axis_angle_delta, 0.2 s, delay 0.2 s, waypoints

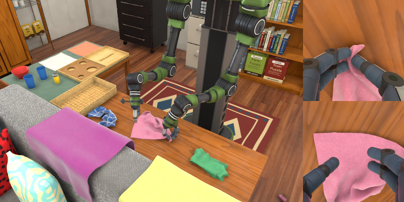R 590 -186 93, -1 0 -100, -83 -55 1, 42, tips 0 -30 146, 12 29 147, -12 29 147. L 564 37 30, -1 0 -100, 84 -54 -1, 0, tips 0 5 146, 12 -12 147, -12 -13 146. Base. Camera 1440 559 1065, -64 -47 -61, -58 81 -2

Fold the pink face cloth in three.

right position: 6.9 3.7 -3.1; rotation: 0.01 -0.12 -0.99 5.9; gripper: 4.2; thumb: 0.0 0.0 0.0; index: 0.0 0.0 0.0; middle: 0.0 0.0 0.0
left position: 0.0 0.0 0.0; rotation: -0.34 -0.13 -0.93 0.9; gripper: 0.0; thumb: 0.0 -1.2 -0.6; index: 0.0 1.0 -0.4; middle: 0.0 0.8 -0.3
base: 0.0 0.0 0.0
